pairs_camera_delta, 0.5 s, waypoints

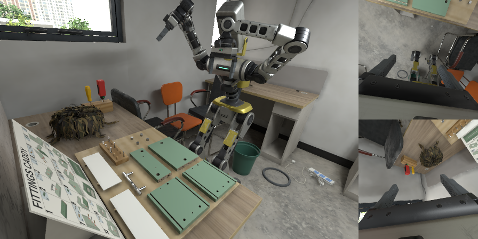R -106 -441 963, -69 66 29, 4 43 -90, 110. L 199 -223 859, -6 90 43, -67 -35 65, 110. Base. Camera 533, 6 -90 -43

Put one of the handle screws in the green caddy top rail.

R: position x=+0 y=-1 z=+0 | L: position x=+0 y=-1 z=+0 rotation rx=+0.0 ry=+0.0 rz=+0.1 | base forward=+10 left=+0 turn_left=+2.5
